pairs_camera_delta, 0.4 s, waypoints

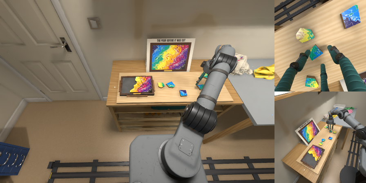R 526 -71 946, 0 59 81, -95 24 -18, 64. Base. Camera 813, 0 -58 -82

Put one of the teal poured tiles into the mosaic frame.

position x=+22 y=+10 z=+11 rotation rx=+0.1 ry=+2.4 rz=+2.5 | base forward=+0 left=+0 turn_left=+0.0
